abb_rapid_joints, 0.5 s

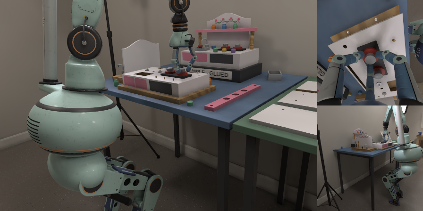R joints 33 2 129 10 40 -168, 277 -186 869, 1 0 -100, -62 79 -1, 33, tips 0 -24 147, 21 12 146, -21 12 146. Torso joints 156. Base. Camera -485 -850 1060, 64 69 -32, 72 -70 -7
MoveAbsJ [33.2,1.9,128.5,9.7,40.0,-168.3], vmax, fine, tool0;
g_MoveTo 32.6;
Set_thumb [0.0,-24.3,146.5];
Set_index [20.7,12.0,146.3];
Set_middle [-21.4,12.3,146.2];
Set_torso [155.8];
Set_base [0.0,0.0,0.0];

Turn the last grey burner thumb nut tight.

MoveAbsJ [33.1,1.9,128.5,9.4,40.0,-141.7], vmax, fine, tool0;
g_MoveTo 8.9;
Set_thumb [0.0,-18.8,146.6];
Set_index [19.0,10.4,146.6];
Set_middle [-15.1,9.0,146.3];
Set_base [-0.1,0.1,0.0];
